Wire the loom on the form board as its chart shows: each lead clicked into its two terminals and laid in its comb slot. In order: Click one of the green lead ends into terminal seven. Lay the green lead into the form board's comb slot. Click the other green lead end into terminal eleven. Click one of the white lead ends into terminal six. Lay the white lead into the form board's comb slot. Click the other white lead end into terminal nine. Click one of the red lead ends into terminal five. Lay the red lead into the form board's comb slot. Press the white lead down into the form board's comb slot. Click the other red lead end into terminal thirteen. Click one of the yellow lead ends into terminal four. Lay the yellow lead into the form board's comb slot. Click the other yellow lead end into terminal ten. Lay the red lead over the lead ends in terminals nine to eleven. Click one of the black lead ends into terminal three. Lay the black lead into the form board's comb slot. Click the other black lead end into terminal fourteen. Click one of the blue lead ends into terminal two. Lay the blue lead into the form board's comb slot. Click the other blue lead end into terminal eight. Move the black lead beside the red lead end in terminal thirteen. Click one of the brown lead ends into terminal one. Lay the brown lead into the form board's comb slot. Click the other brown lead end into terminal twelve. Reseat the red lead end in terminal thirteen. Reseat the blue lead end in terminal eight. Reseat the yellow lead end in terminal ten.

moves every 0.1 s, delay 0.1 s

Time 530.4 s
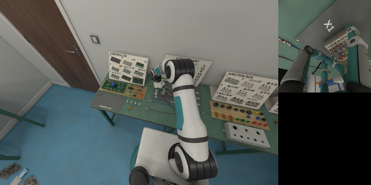C557 R563704393521597486597478487001t500491633i590471645m505504631r493508634l411471645e556574326

R511499527491480521500t500508493m496496496r506491492
R510499526491482519500m495496496r507491492
R510500522491484516500t500509493
R513503515493488512500
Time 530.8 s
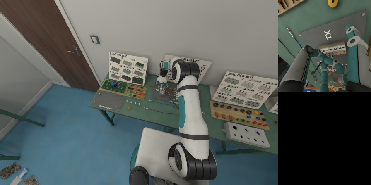C557 R566704403499597475599505515001t500491633i590471645m504504630r493508634l411471645e565590332

R517507508495492508500
R518509501
R515510498499499501500r507490491
R508505498
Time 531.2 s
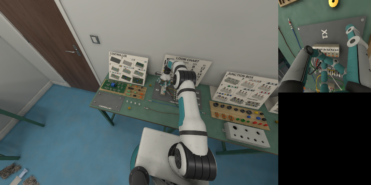C557 R572707405494595470597514522001t500492633i590471645m504504631r493508634l411471645e569601334

R503502498
hold
hold
hold
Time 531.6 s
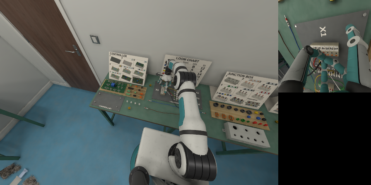C557 R573708405494595470597514522001t500491633i590471645m504504631r493508634l411471645e570602334

hold
hold
R502501499
R504504499
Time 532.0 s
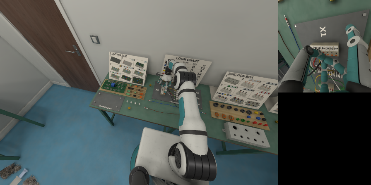C557 R573708405494595470597513522001t500491633i590471645m504504631r493508634l411471645e570602334

R504504498
R504503497
R503502496
R502502497
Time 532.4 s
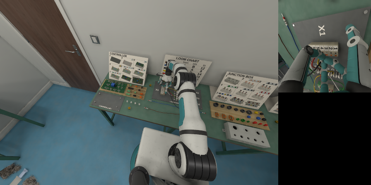C557 R575711405494595470597514522001t500491633i590471645m504504631r493508634l411471645e570603334

R501502498
R501502499
R500501501
R500500502
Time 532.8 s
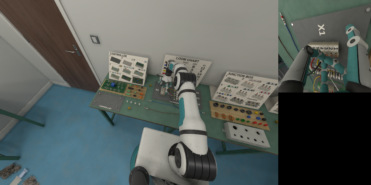C557 R575712405494595470597513522001t500492633i590471645m504504631r493508634l411471645e570604334

hold
hold
hold
hold
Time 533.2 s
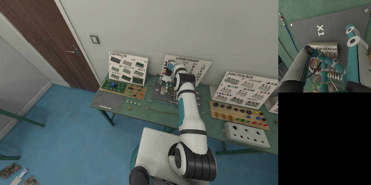C557 R575712406494595470597513522001t500491633i590471645m504504631r493508634l411471645e570605334

R501500499t500511491m494495494r509490490
Rt500514488m493493492r511488488
R501502498t500514487m493492491r511487487
R501503498
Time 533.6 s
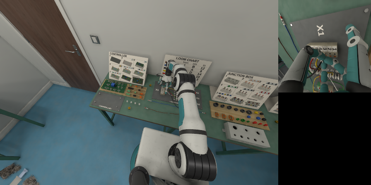C557 R575712406494595470597513522001t500492633i590471645m504504631r493508634l411471645e570606334

R501504498
R500505499
R500505499
R501505498
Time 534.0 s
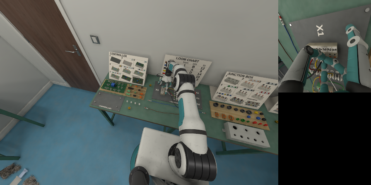C557 R575713406494595470597513522001t500492633i590471645m504504630r493508634l411471645e570607335

R500504498
hold
R500502497
hold
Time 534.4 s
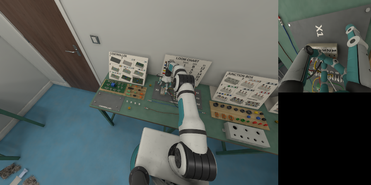C557 R575714406494595470597513522001t500492633i590471645m504504630r493508634l411471645e570607335

hold
R501502498
hold
hold
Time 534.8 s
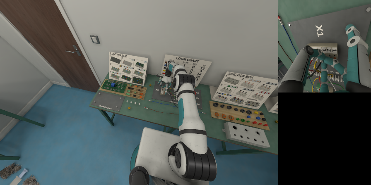C557 R575714406494595470597513522001t500492633i590471645m504504630r493508634l411471645e570607335

hold
R500502498
hold
R500501498
R501500498
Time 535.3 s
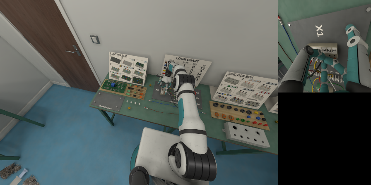C557 R575714406494595470597513522001t500492633i590471645m504504630r493508634l411471645e570607335

R501497499
R501496499
R501495499
hold
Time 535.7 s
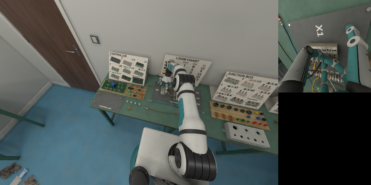C557 R575714405494595469597514522000t500492633i590471645m504503631r493508634l411471645e570606334

Rt500514487
Rm492492491
hold
Rt500509491i506498497m495497495r507491490l494498497
Rt500499496i516495490m501504499r501499495l484495491
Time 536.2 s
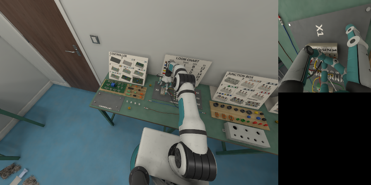C557 R575714405494595470597513522000t500492633i591470645m505503631r493509635l410471644e571606334

Rt500492500i516495489m505510502r497504498l482494489
Rt500491501i512496491m505510503r496505499l485495489
Ri511497491r497504500l490497492
Rt500497500
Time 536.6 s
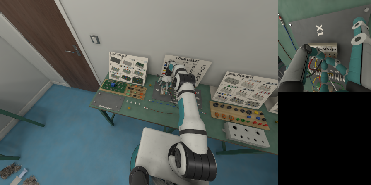C557 R575713406494595470597513522016t500483633i608465633m509513633r490513633l390464632e571606334

Rm501501500l497499497
hold
R500495498
R500490498
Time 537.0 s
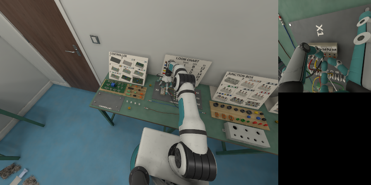C557 R575713406494595470597513522018t500483632i613464629m510514633r490514632l388464630e570605334

R501485499
R501483498
R501488498
hold
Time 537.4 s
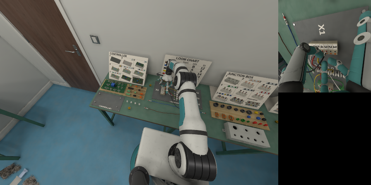C557 R575707406494595470597513522018t500482632i613464629m510514633r490514632l387464629e570601334

hold
hold
R500493501
R499487503501500500500
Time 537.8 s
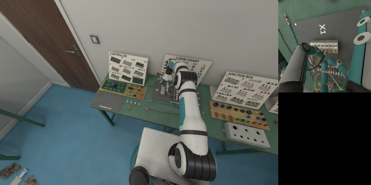C557 R575707406494595470597513522018t500482632i613464629m510514633r490514632l387464629e570601334

R499483503503499500500
R500482502505497499500
R500477501511495498500
R499473499516493497500
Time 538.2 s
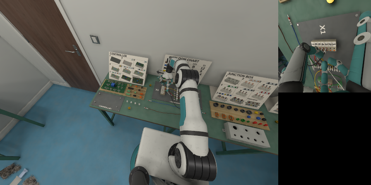C557 R574700408495597475596511525018t500482632i613464629m510514633r490514632l387464629e569590331

R499470493517492498500
R499472486516493498500
R500479478511496499500
R499488473
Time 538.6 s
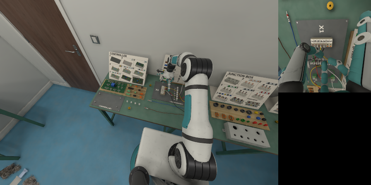C557 R574689405500600499593500537018t500482632i613464629m510514633r490514632l387463629e568566320

R500496480
R500499491
hold
hold
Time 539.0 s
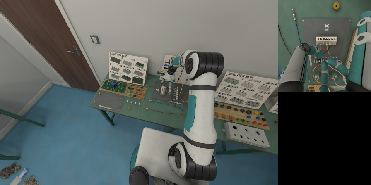C557 R574687399500600500593500537018t500482632i613464629m510514633r490514632l387463629e568562318

Rt500501505i501499498m497495501r504496501l500500499
Rt500507505i495501504l506502505
Ri489503509m496495501r503495501l512504509
Rt500505502i488504509m496496500r503495500l512504509
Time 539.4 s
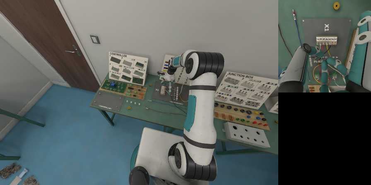C557 R574687398500600500593500537008t500488637i609465632m507509634r493510634l393465633e568562318

Rt500501502i488504508m497497500r503496500l512504508
Ri488504508m498498501r503498501l512504507
Rt500499502i487504507m499500502r502499502l513504507
Ri487504506m499501502r501500502l513504506
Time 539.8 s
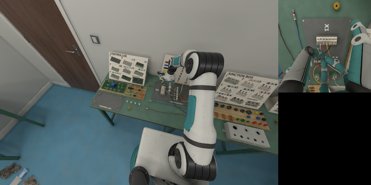C557 R574687398500600500593500537004t500489639i596469642m507507636r493507636l406470642e568562318

Ri487504506m499501503r500501503l513504505
Ri487504505m500502503r500502503l513504505
Ri488504504m500502503r500502503l513504504
Rm501502503r499502503l510503502
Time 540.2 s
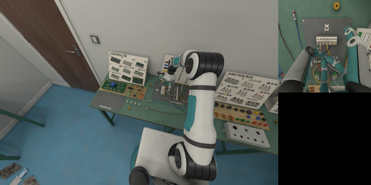C557 R574687398500600500593500537008t500488641i578475649m507509640r493509640l424475649e568562318

R502499496500498500500t500500499r500501502l505502501
R506501483500491500500t500499501i497501500m500501502r499501502l504501500
R511504469500484500500t500498502m501502502r499502502l504501500
R513505463500480500500t500497503i497501500m501502502r499502502
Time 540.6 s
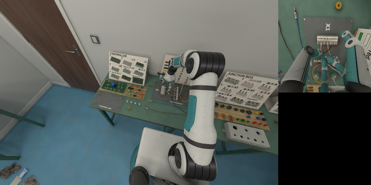C557 R575688394500600500589500545011t500488641i573476650m508511643r492511643l430477650e569558315

R513506462500480500500t500497503i497501500m501502502r499502502l504501500
R513506462500480500500t500496504i497501500m501502502r499502502
R512506464500481500500t500497503i497501500m501502502r499502502l503501500
R508503477500488500500i497501500r499502502l503501500
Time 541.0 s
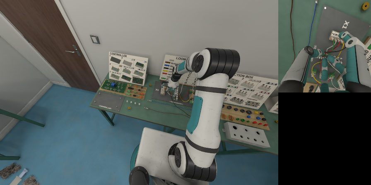C557 R581691378500600500572500570017t500483646i569477650m510513645r490514645l434478650e571552309

Ri497501500m501501501r499501501l503501500
Ri497501500l503501500
Ri497501500
R501499498500503500500i497501500l502501499
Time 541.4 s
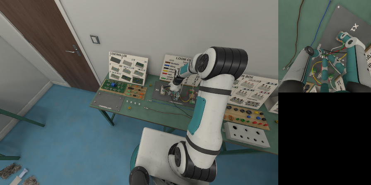C557 R582692375500600500567500575020t500482646i565479650m511515646r489515647l438479650e572551309

R505501496500517501500
R510504495501533501500i498501500l502501499
R513506494502541502500i498501500l503501499
R513506493502542502500l503501499
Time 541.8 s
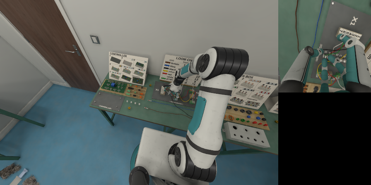C557 R584693374499600501587500549020t500482646i563479650m511515646r489515647l440480649e574552309

R512506494502542501500i498501499l503501499
R511506494502541501500l503501499
R510509495502535500500i498500499l503501499
R509512495502528500500i497501499l503501499
